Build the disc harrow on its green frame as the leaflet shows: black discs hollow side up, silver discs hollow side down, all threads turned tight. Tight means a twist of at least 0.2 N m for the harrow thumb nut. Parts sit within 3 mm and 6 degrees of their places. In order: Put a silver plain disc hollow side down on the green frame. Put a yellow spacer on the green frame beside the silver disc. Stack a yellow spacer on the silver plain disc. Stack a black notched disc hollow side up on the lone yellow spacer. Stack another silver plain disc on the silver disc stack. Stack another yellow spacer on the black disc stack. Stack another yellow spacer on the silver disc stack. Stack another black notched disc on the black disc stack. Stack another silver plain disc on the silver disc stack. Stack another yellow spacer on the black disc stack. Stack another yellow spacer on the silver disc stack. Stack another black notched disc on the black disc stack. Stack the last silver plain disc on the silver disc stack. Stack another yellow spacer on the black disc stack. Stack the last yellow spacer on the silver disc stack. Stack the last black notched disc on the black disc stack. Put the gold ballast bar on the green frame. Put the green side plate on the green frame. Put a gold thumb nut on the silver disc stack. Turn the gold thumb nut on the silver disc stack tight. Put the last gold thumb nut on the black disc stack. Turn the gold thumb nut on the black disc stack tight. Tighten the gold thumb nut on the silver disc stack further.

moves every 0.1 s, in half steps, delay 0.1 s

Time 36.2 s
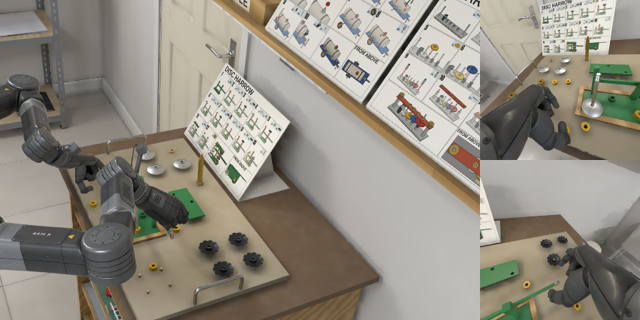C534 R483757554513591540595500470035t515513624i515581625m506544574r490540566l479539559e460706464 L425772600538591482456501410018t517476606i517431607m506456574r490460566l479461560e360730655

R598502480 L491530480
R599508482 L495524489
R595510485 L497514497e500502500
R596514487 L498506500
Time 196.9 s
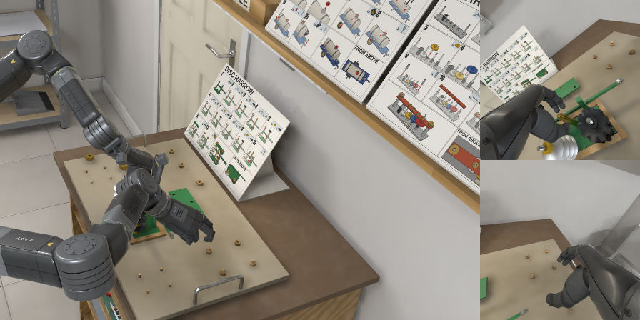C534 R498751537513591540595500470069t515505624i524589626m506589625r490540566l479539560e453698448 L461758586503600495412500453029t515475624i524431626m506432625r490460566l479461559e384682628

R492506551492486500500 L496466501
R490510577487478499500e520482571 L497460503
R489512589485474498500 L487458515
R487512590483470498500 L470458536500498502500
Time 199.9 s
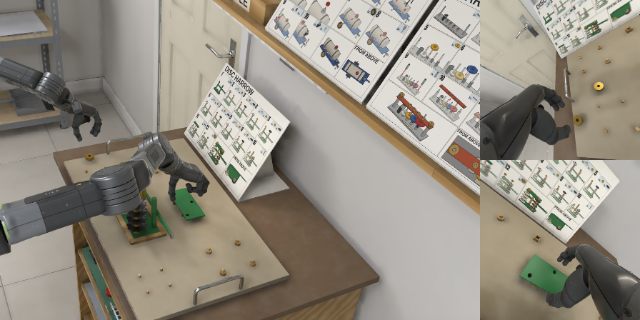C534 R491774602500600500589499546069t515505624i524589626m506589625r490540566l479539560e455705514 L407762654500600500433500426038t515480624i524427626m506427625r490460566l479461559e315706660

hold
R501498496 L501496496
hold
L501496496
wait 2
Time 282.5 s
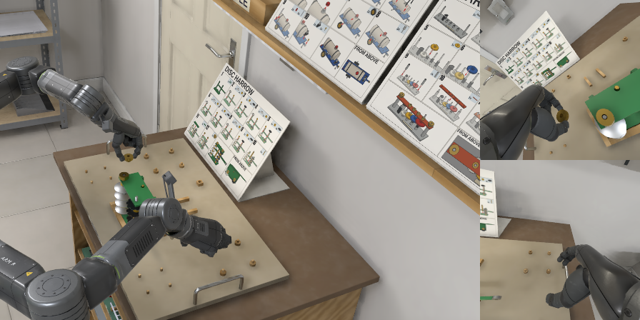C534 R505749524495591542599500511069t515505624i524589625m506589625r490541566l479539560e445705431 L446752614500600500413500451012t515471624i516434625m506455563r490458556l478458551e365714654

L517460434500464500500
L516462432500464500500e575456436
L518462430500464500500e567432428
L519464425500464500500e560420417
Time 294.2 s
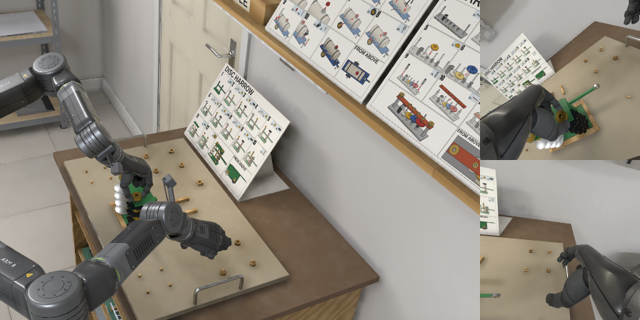C534 R505751523494591542599500513069t515505624i524589625m506589625r490541566l479539560e445706431 L459753569500600500414500449010t517471624i515435625m507457571r490460563l479460557e395695624

L497498503500606500500i502510497m500500497r500500497l500500498
L499496504498596500500e468538545
L499496504498592499500t497488497m500500497r500499497l500499498
L499498504498588499500
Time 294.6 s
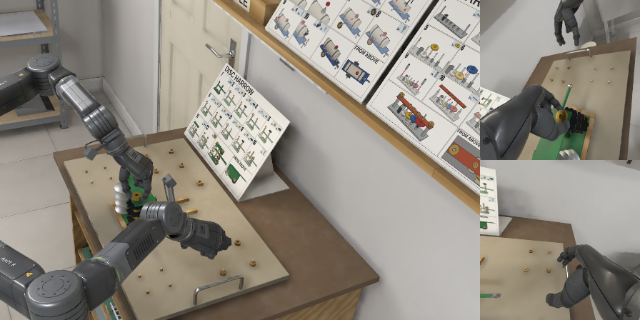C534 R505751523494591542599500513069t515505624i524589625m506589625r490541566l479539560e444706431 L459752569499600501406499533010t517471624i516435625m507457567r490460559l478460554e386703637

L501498504498586499500m500500497r500499498l500499498
L502498501500590498500e520564489
L500498502500594498500e537580468
L500498502498582500500m500499499r500499499
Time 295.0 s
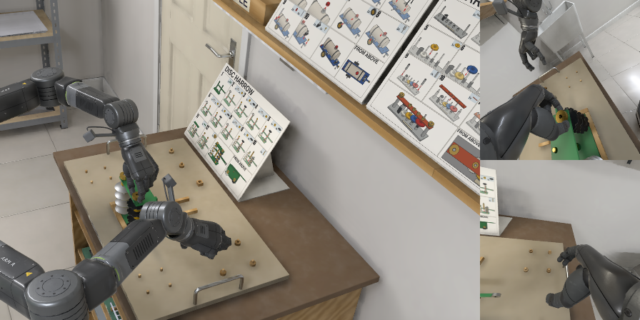C534 R505751524494591542599500513069t515505624i524589625m506589625r490541566l479539560e444705431 L459752570500600501445499584010t517471624i516435624m507457564r490459557l478459552e386714639

L500500500496548501500
hold
L498498500t496488497m500499500r500498499
hold
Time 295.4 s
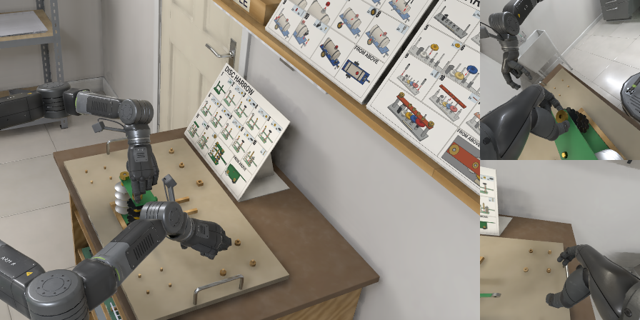C534 R505751524494591542599500513069t515505624i524589625m506589625r490541566l479539560e444705431 L459752570500600500472500596011t517471624i516435624m507456563r490458556l478459551e391721634

L498498500500500500500
hold
Lt498487496
hold
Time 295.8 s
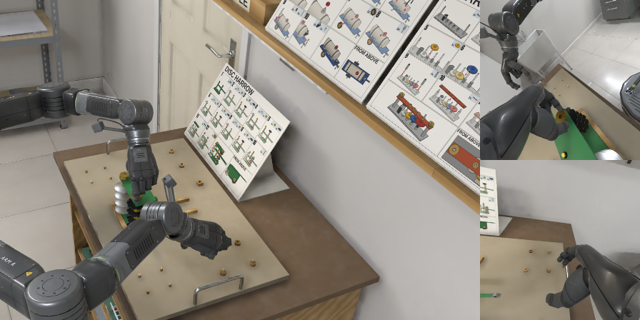C534 R505751523494591542599500513069t515505624i524589625m506589625r490541566l479539560e444705431 L458752570500600500472500596011t515471624i516435624m507455563r490457556l478459551e391721634

Lt499491498i501507499
L500498500500498500500t499498500i500502500
L502498500500486500500t500501500i500499500
L502498501500454500500t499501500
L500498502500424498500t499501500i500498500
L496498501500412498500t499502500i500497500
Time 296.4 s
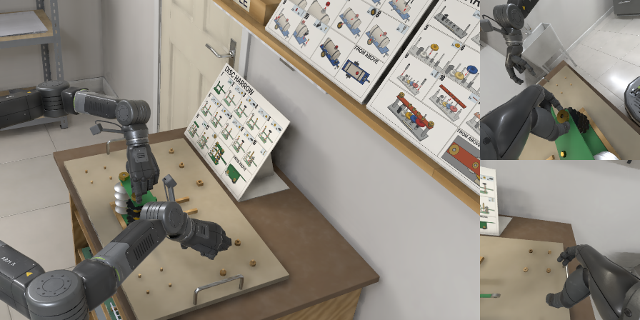C534 R505751523494591542599500513069t515505624i524589625m506589625r490541566l479539560e444705431 L459753570500600501457499590014t516474625i516434625m507455563r490457556l478459551e389720636

L496498499498410500500e483458514
L496496499498410500500i500500499e500466498
L498496499500410500500t500502499i499500500m500501504r500501502l500501503
L498498499500406498500i499499501m500502507r500502506
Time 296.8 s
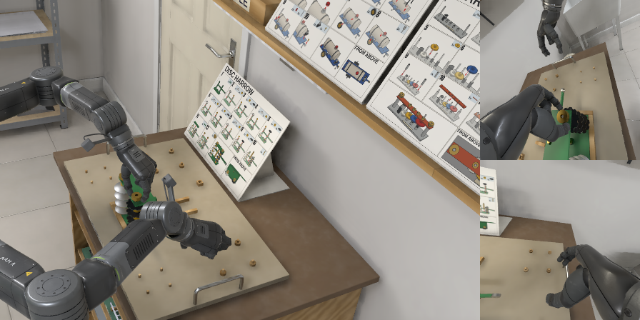C534 R505751523494591542599500513069t515505624i524589625m506589625r490541566l479539560e444705431 L459753570500600500415499552017t515475625i516431625m507455563r490457556l478459551e386713640

L498498500500400500500m499502508r500502504l501502504
L498498500500392500500t500501500i500499500m499500506r500503504l501501504
L498498500500388500500i500499500m500500502r500502504l501501504e557476422
L498498500500388500500t500499500i500502500m500499503r500500505l500500504e555470412
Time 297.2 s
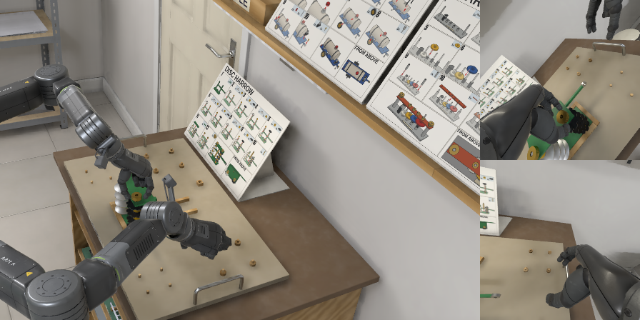C534 R505751523494591542599500513069t515505624i524589625m506589625r490541566l479539560e444705431 L459753570500600499404500473019t515477624i515430625m506457571r490459561l479461556e393708631

L496498501500386502500t500496500i500504500e548450402
L496498501500390502500i500505500e542456401
L496496499502426501500t500496500i500505500
L496498499500474502500t500496500
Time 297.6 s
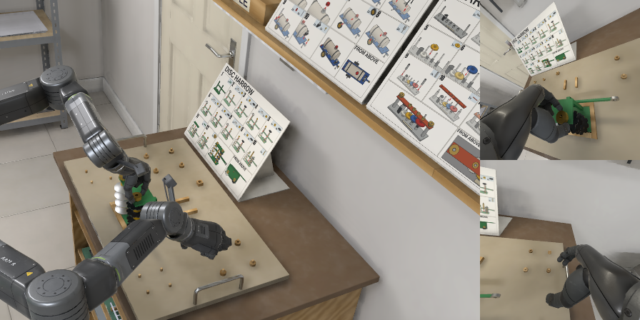C534 R505751523494591542599500513069t515505624i524589625m506589625r490541566l479539560e444705431 L459753570501600499454500411015t515475624i515433625m506456574r490460566l478461560e402699613

L497498503500534502500t501500500
L495498503500582502500t501496499i501507498m500500499r500500499l501500499e469490559
L494498501500606500500t500494499i501507498m500500497r500500497l501500497
L496498501500612500500t499492498i501507498
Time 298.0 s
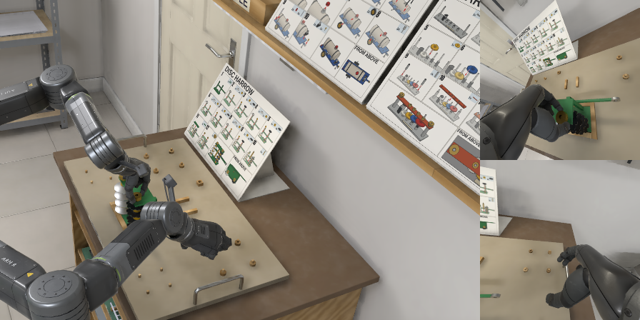C534 R505751523494591542599500513069t515505624i524589625m506589625r490541566l479539560e445705431 L459753570500600500448500415013t516474624i515435626m506456574r490460566l478461560e400698616

L498498499500614500500t498491498i501508498m500500497r500500497l501500497e448518581
L498498500498612500500t499490497i502510497m500500497r500500497l500500498
L496498501498606499500t499489497i502511497m500500497l500500498
L497496503498596499500m500500497r499500497l500500498e465532544
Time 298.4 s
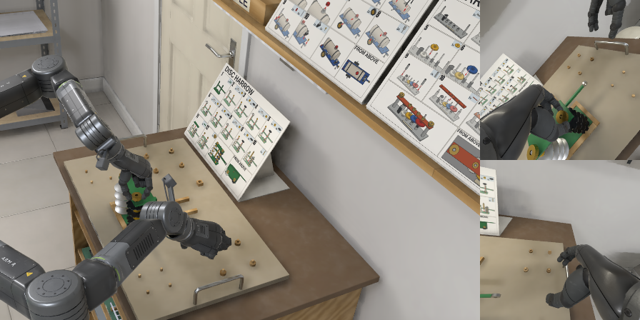C534 R505751524494591542599500513069t515505624i524589625m506589625r490541566l479539560e444705431 L459753569499600501402499480012t516472624i515436625m506456571r491460562l479461556e390702633

L499498502500590498500m500500497l500499498
L499498502500588498500m500500497r500499497l500499498
L499498502498588499500
L500496502498592500500m500500497r500499498l500499498e523566484
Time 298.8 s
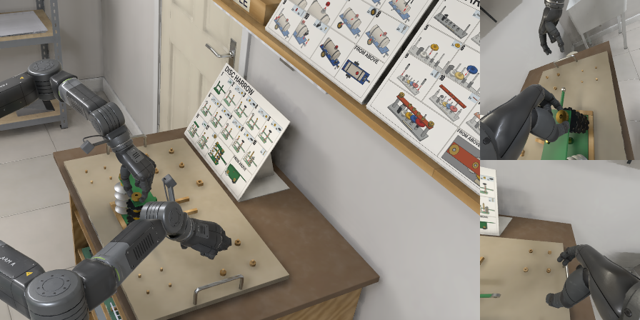C534 R505751523494591542599500513069t515505624i524589625m506589625r490541566l479539560e444705431 L459753569500600501417499556011t516472624i516436625m506456566r490460558l479460553e385709640

L500496502498596500500e540586463
L498498500498578500500t499494499i500506499m500500499
L498498500498538500500t500499500i500501500m500500502r500500501l500501501e522528474
L498496500500490500500t499501500i500499500m500500502
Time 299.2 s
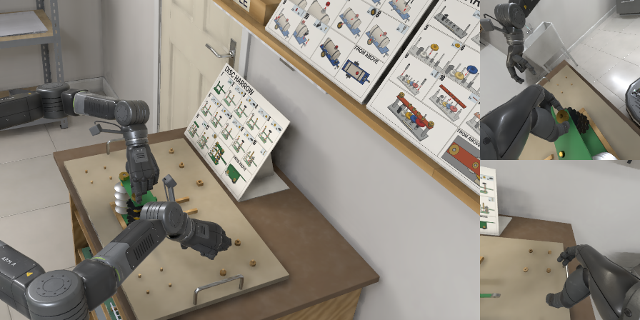C534 R505751523494591542599500513069t515505624i524589625m506589625r490541566l479539560e444706431 L459753570500600500467500594012t517472624i516435625m507456563r490459557l478459552e391723634

L499498502500444500500t499501500i500498500
L497498503500414500500t499502500i500498500
L496498501500406498500t500502500i500498500
L498498499500406498500i500498500
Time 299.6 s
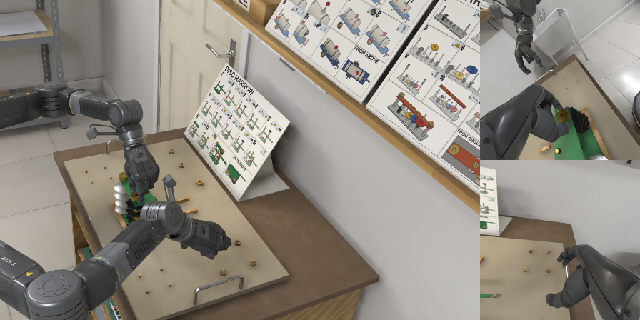C534 R505751523494591542599500513069t515505624i524589625m506589625r490541566l479539560e444705431 L459753570499600501438499579015t516474624i515433626m507456565r490459558l478460553e387722638

L498498499498406500500e508478492
L498498499498404500500t500501500i500498500m500501504r500500503l501501502
L498498499500400500500t499501500m500500506r500500504l501502503
L498496500500392500500m500500506r500501503l501501505
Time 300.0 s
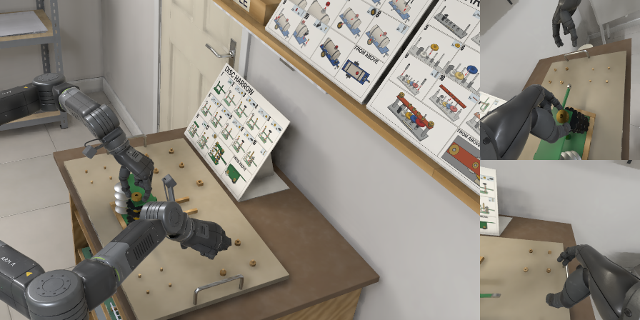C534 R505751523494591542599500513069t515505624i524589625m506589625r490541566l479539560e444705431 L459753570500600500402500520017t516476624i515431626m507456566r490459558l478460553e388717638

L498496500500390500500m500500505r500500502e555472429
L498498500500388500500m500500502r500500502l500499503e554460419
L498498500502386501500t500495500i500506500m500500502r500500504l500500502e547428408
L496500501503388503500e540424402
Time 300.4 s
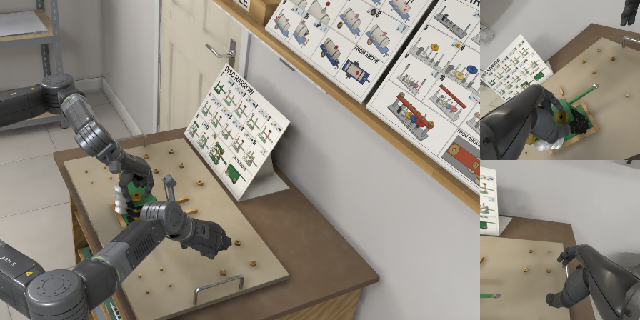C534 R505751523494591542599500513069t515505624i524589625m506589625r490541566l479539560e444705431 L459753570500600499412500452018t515476624i516430626m507457573r490459562l479461558e398710624

L496496501502410501500e529454419
L496496501500454500500t500499500i500503499
L497498503500510500500t501494499i501508498m500500498r500500499l500499499e494480501
L497498503500566500500t501492498i501509497m500500497r500500497l501500497e471466542
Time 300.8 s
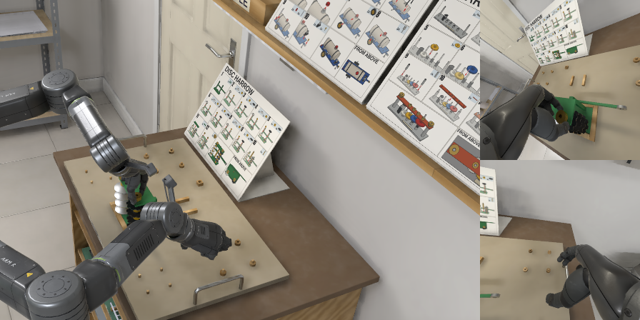C534 R505751523494591542599500513069t515505624i524589625m506589625r490541566l479539560e444705431 L459753569501600500466500406013t515473624i516434626m507457574r490460566l479461559e403700610

L494496501500600502500t500494498i500505498m500500497l501500497
L494496501500610502500t499493498i501506498m500500497r500500497l501499497
L496496501500614500500t498492498i501507498m500500497r500500497l501500497
L498496500498614499500t498490498i501508498m500500497l500500498
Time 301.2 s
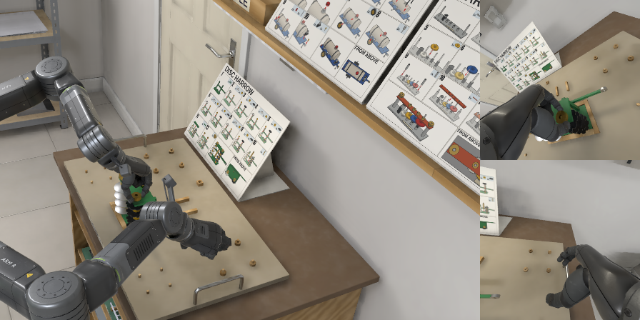C534 R505751523494591542599500513069t515505624i524589625m506589625r490541566l479539560e444706431 L459753570499600500424500435011t517472624i515436625m507457571r490460563l479461557e396697623

L499496502498608499500t498489497i501510497m500500497r500500497l500500498
L499496504500600498500t498489497m500500497l500499498e461534551
L499496504500594498500m500500497r499499497l500499498
L501496504498590499500m500500497
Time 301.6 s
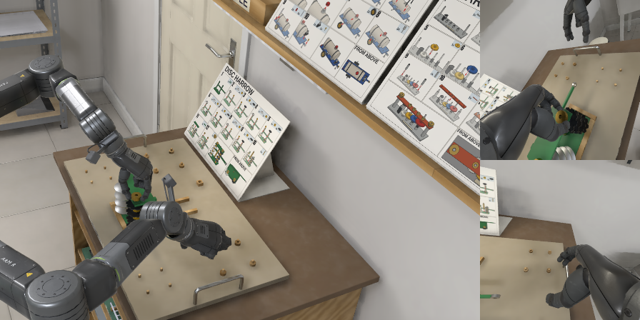C534 R505751523494591542599500513069t515505624i524589625m506589625r490541566l479539560e444705431 L459753569499600500402499520011t517472624i516436625m507456567r491460559l479460553e386704637

L501498504498588499500l500499499
L501496504498588499500t497489497m500499498r500499499l500499499
L500496502500592498500e533576473
L500498502498590499500
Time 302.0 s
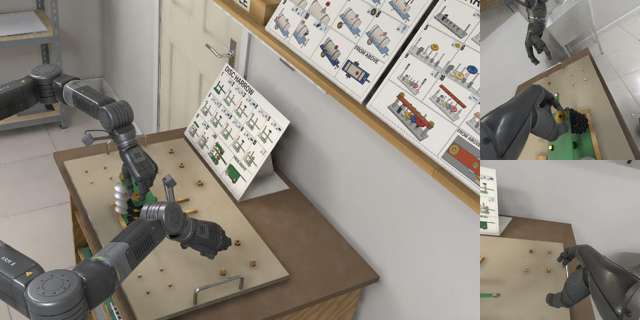C534 R505751523494591542599500513069t515505624i524589625m506589625r490541566l479539560e444705431 L459753569499600501434499575011t517472624i515436625m507456564r490459557l478459552e386713639

L498498500496558501500r500499499
L500496500498522499500
L500498500
hold
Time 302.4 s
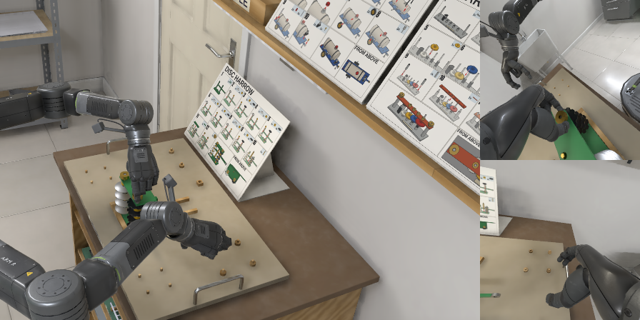C534 R505751524494591542599500513069t515505624i524589625m506589625r490541566l479539560e444705431 L459753570500600500472500596011t516472624i515436625m507455563r490458556l478459551e391721634

L500498500500500500500t498492498i501507498
L500498500500498500500t499497499i500503499
L500498500500488500500t500501500i500499500
L500498502500456500500t500501500
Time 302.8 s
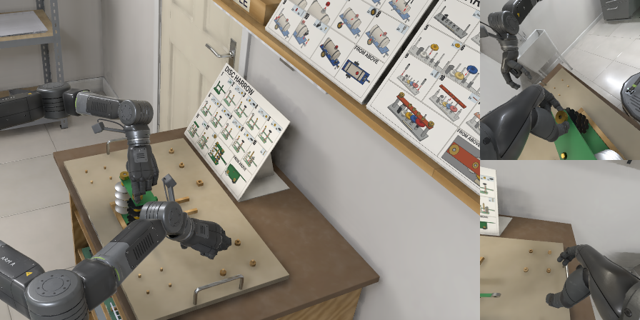C534 R505751523494591542599500513069t515505624i524589625m506589625r490541566l479539560e444705431 L459753570500600500472500596012t516472624i515436625m507455563r490457556l478459551e391721634

L500498502500422500500t500501500i500498500
L497496503500410500500t499502500i500498500
L496496499500410498500i500498500e485474514
L498498499500410498500
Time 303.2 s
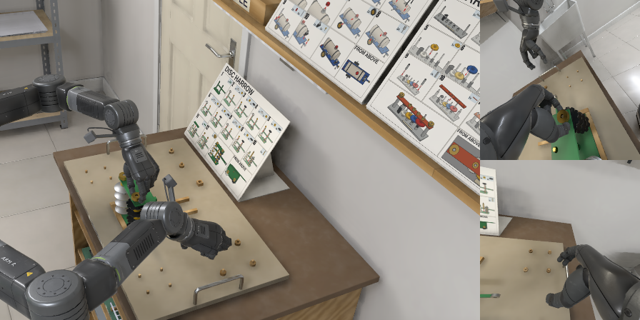C534 R505751523494591542599500513069t515505624i524589625m506589625r490541566l479539560e444705431 L459753570500600501437499577015t516475624i515434625m507455563r490457556l478459551e386717639

L498498499498406500500i500499500m500500502r500501501l500501501
L498496500498402500500i500498500m500501506r500503503l501502503
L498498500500396500500t499501500r500502506l500502505
L498498500500392500500i500498501m499500506
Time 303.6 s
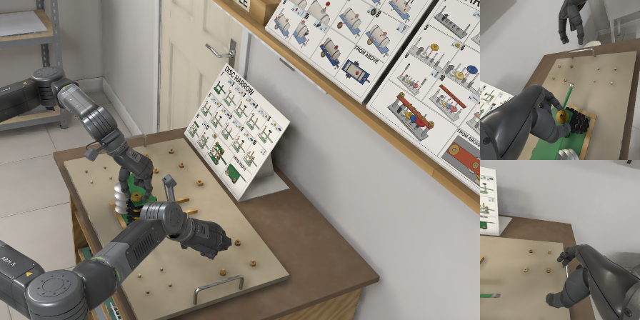C534 R505751523494591542599500513069t515505624i524589625m506589625r490541566l479539560e444705431 L459753570500600500401500511018t516476624i515432625m507456565r490459557l478460552e388712637

L498498499500388500500m499500506r500500503l500500502
L498498499500386502500t500498500i500500501r500500505l501500504e554462410
L498498499502388501500t500495500i500505500m500500503r500500504e543428401
L496496501502392501500i500506500e535434401
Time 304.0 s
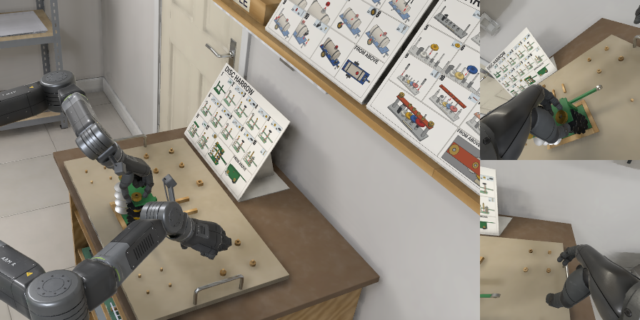C534 R505751523494591542599500513069t515505624i524589625m506589625r490541566l479539560e444705431 L459753569500600499424499435019t515477624i515429626m506457573r490460563l478461557e399706622

L495496503502430501500t500496500
L496496501500482500500t500496499i500505498
L497500503500540500500t501492498i501510497m500500497r500500497l500500498e484472518
L497498503500586500500t501488497i502513496
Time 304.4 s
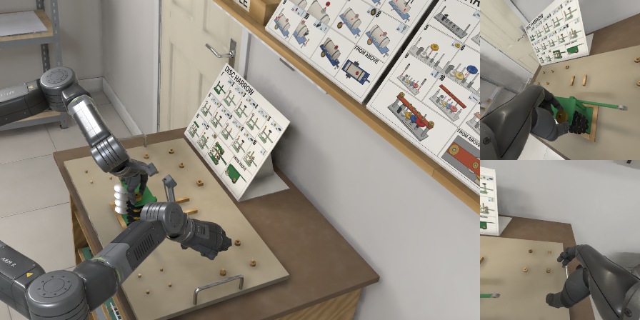C534 R505751523494591542599500513069t515505624i524589625m506589625r490541566l479539560e444705431 L459753569500600500465500406013t515473624i515433626m506457574r490460566l479461560e403698610

L496496501500606500500m500500497r500500497l501500497
L496498501500612500500t499487496m500500497r500500497l501499497
L498498500500612500500i501511497m500500497r500500497
L498498500500614500500t499488497m500500497r500500497l500500498
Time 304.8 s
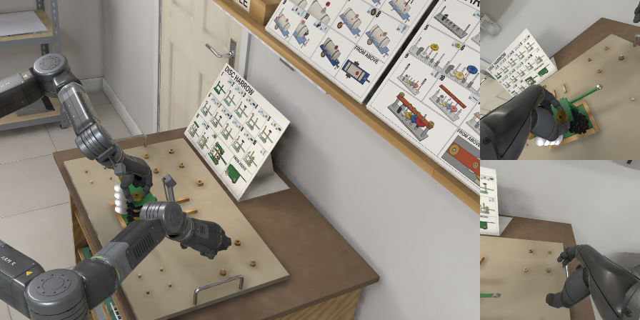C534 R505751523494591542599500513069t515505624i524589625m506589625r490541566l479539560e444705431 L459753570500600500417500444011t516472624i516435625m506456571r490460563l479461557e394696625

L499496502498604499500m500500497r500500497l500500498
L499496502498596499500e466534545
L499498502500590498500m500500497r500499498l500499498
L500498502500588498500
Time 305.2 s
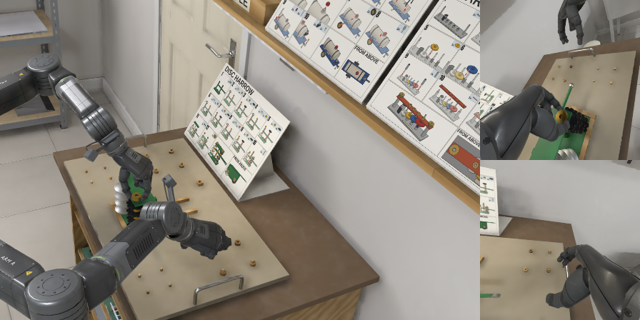C534 R505751523494591542599500513069t515505624i524589625m506589625r490541566l479539560e444705431 L459753569499600500404499528011t516472624i515435625m506456566r490460559l479460554e385703638

L501496504498586499500
L500496502498590500500m500499498r499499498l500499499e523574486
L500498502498596500500e541584465
L498500500498574500500t499494499i501506499m500500499r500499500
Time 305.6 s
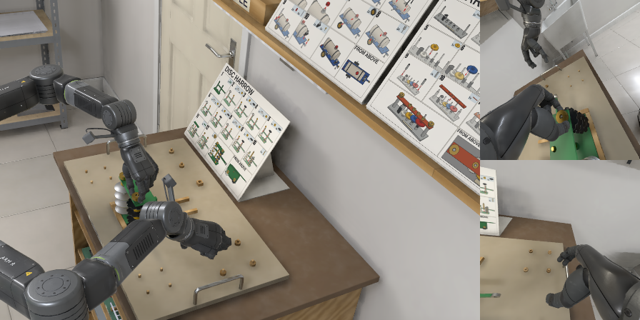C534 R505751523494591542599500513069t515505624i524589625m506589625r490541566l479539560e444705431 L459753570500600501441499581011t517472624i515436625m506456564r490459557l479459552e387714638

L498498500498536499500t499500500i500500499m500501501r501501501l500501501
L500498502500486498500t499501500i500499500
L499498502500442500500t499501500i500498500
L498498500500416500500t499501499i500498500
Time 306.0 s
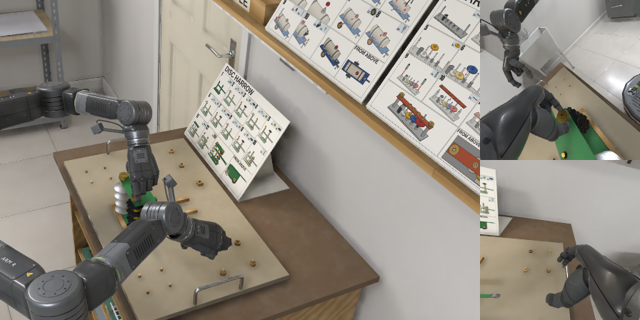C534 R505751523494591542599500513069t515505624i524589625m506589625r490541566l479539560e444705431 L459753570500600500465500594013t517474625i515435625m506456564r491459558l478459552e390721635

L496498501498408500500t500502500i500497500
L496498499498410500500t500503500e491472506
L498496499500410500500t500502500i500498500m500500503r500500502l501500502
L498496500500406500500t499501500i500498500m500500506r499500504l500500502
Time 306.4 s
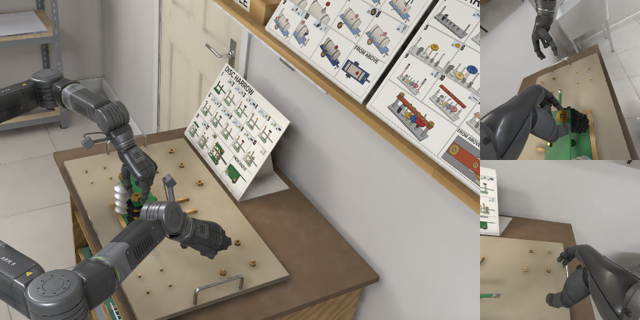C534 R505751524494591542599500513069t515505624i524589625m506589625r490541566l479539560e444705431 L459753570500600500415500553017t516476624i515432625m506456564r491460558l478460553e385715640

L498498500500400500500m500500506r499501504l501502503
L498498500500394500500m500500506r499500506l501502503
L500498500500390500500m500500504r500500504l501502503
L498498500500390500500r500499503l500500502e557482420
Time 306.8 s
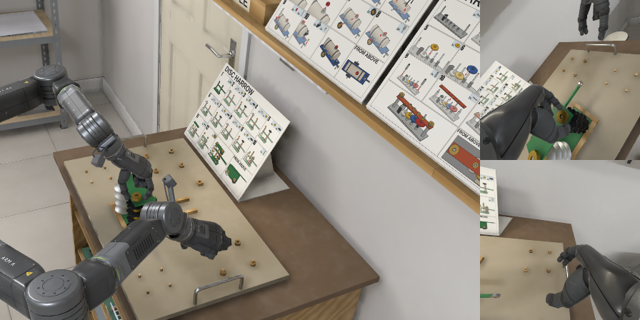C534 R505751523494591542599500513069t515505624i524589625m506589625r490541566l479539560e444705431 L459753570500600499402499483019t515477624i515429625m506457571r490460563l479461556e391709633

L496498499502388501500t500495500i500503500m500500502r500500502l500499503e551456407
L496498499502386501500r500500501l500499502e543436397
L496496501502404500500t500495500i500504500e532454412
L496496501500450500500t499500500i500504500
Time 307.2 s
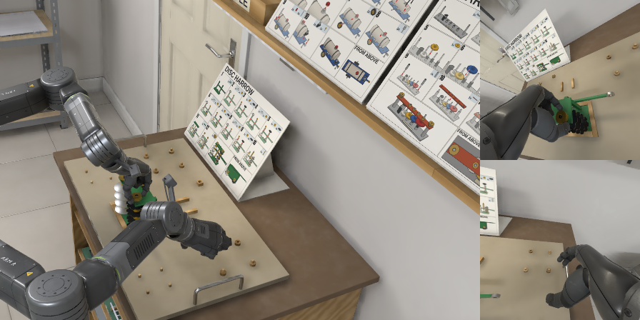C534 R505751523494591542599500513069t515505624i524589625m506589625r490541566l479539560e444705431 L459753570500600499437500422016t515475624i515431625m507457574r490460566l479461559e401700615

L497498503500506502500t500501500e497484497
L497498503500560502500t500496499e474466535
L496498501500596500500t500492498i500505498m500500497r500500497l500500498
L496498501500610500500t500490498i501506498l501500497
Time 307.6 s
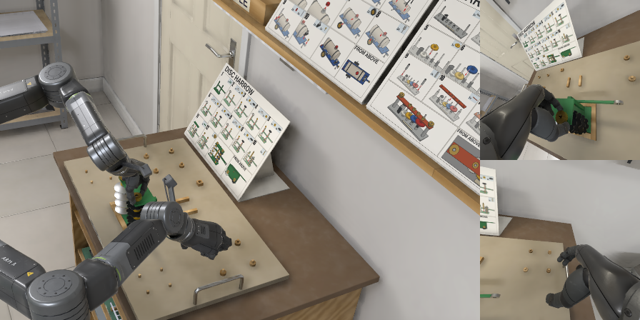C534 R505751524494591542599500513069t515505624i524589625m506589625r490541566l479539560e445705431 L459753570500600500447500415013t516474625i515434625m507457574r490460566l479461560e400695613

L496498501500612500500t500490498i501507498m500500497r500500497
L498496500498614500500t499490497i501508498m500500497r500500497l501499497
L499496502498608500500t499489497i501509498m500500497r500500497
L499496502500600498500t499488497i501510498m500500497r500500497l500500498
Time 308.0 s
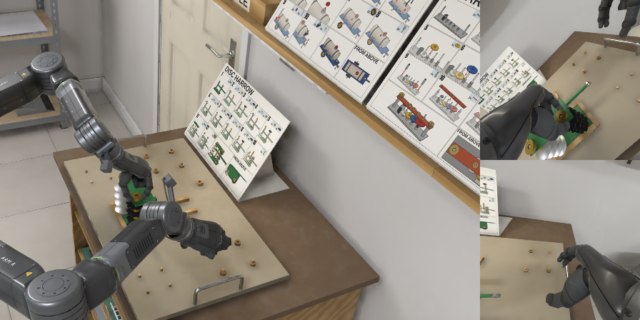C534 R505751523494591542599500513069t515505624i524589625m506589625r490541566l479539560e444705431 L459753569499600500405499470011t516471624i515435625m507457571r490460563l479461557e390698631

L499496502499594496500t499489497m500500497r500500497l500500498e472536538
L500498502498590499500i502510497m500500497l500500498
L500498502498586499500m500500497r500499497l500499498
L500496502498588499500
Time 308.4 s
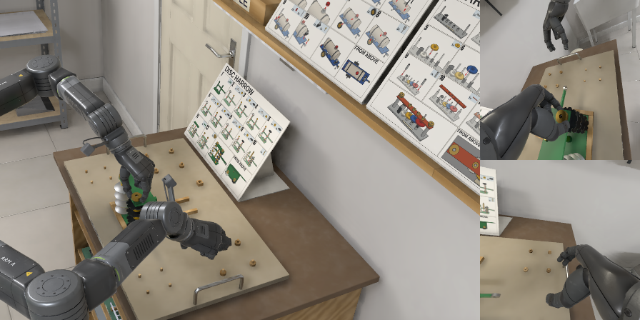C534 R505751523494591542599500513069t515505624i524589625m506589625r490541566l479539560e444705431 L459753569500600501409499542011t516471624i515435625m507457567r490460559l479460554e385706639

L500496502498592500500t499488497m500499498l500499499e533580475
L500498502498592500500e542580461
L498498500498562499500m500499498r500499499l500499499
L498496500498526499500
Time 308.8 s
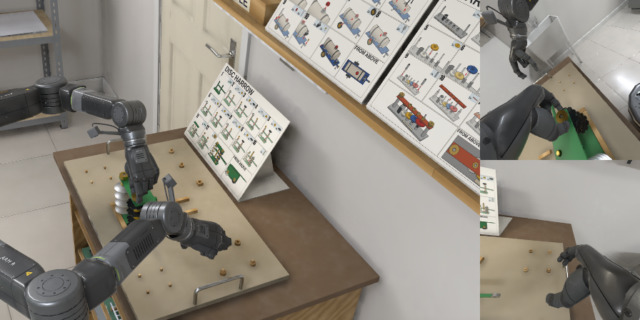C534 R505751523494591542599500513069t515505624i524589625m506589625r490541566l479539560e444705431 L459753570499600501454499589011t517472624i516435625m507456564r490459557l478459552e390720635

hold
Lr499498499
Lt499490497i501507498r499499500
L500496500500498500500t499496499i500503499r500500501
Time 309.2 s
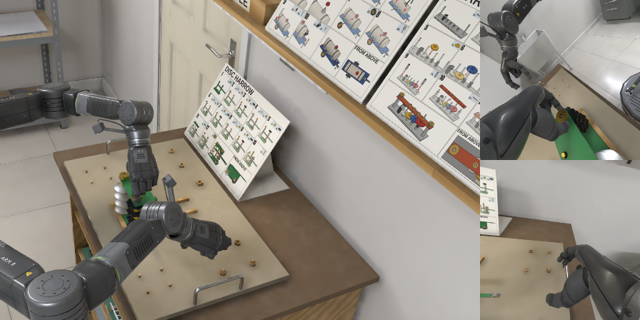C534 R505751523494591542599500513069t515505624i524589625m506589625r490541566l479539560e444705431 L459753570500600500472500596011t517472624i516435625m507455562r490458556l478458551e391721634

L500496500500490500500t500501500i500499500r501501500
L500496500500460500500t500501500i500499500
L498498500500428500500t500501500i500498500
L496498501500412500500t500502500i500498500
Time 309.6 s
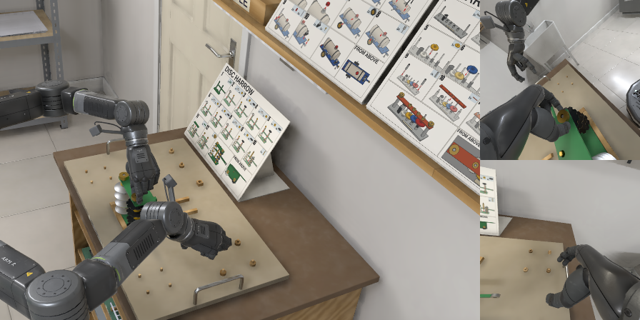C534 R505751523494591542599500513069t515505624i524589625m506589625r490541566l479539560e444705431 L459753570499600500453500588015t517474624i516434625m507455562r491458556l478458551e390721636

L496496499500410498500t500501500i500498500
L498496499500410498500t500502500i500499500m500500501r500500501l500500501
L498498500500408500500t499502500m500501506r500502503l500502504
L498498500498404500500i500499501m500502507r499501506l500501503
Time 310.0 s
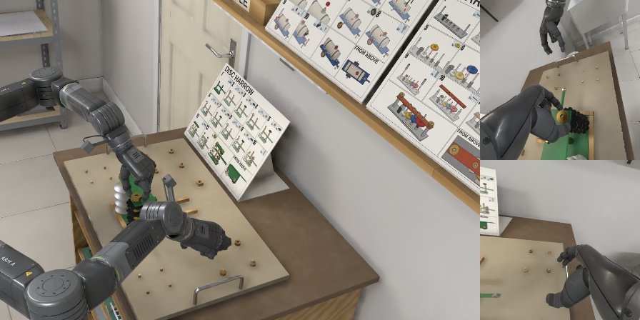C534 R505751523494591542599500513069t515505624i524589625m506589625r490541566l479539560e444705431 L459753570500600500408500540017t517476624i516432625m507455563r491458557l478458552e385714640

L498498500500398500500i499498501m500501507r499501504l501503503
L498498500500392500500t499500500m499500506r500500503l501502503
L498498499500388500500t499500500r500500502
L498498499500388502500t499498500i500502500m500499503r500500505l500500504e557480414
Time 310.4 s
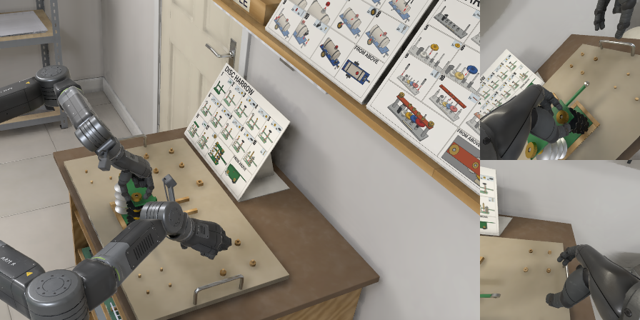C534 R505751523494591542599500513069t515505624i524589625m506589625r490541566l479539560e444705431 L459753570500600499406500465019t516477624i515430626m506457572r490460562l479462556e392708631

L496498499500388502500t499495500i500506500l500499503e548450404
L496498501502390501500t500495500e537438400
L496496501502422501500t500499500i500502500
Lt501494498i501506498m500500499r500500499l500500499
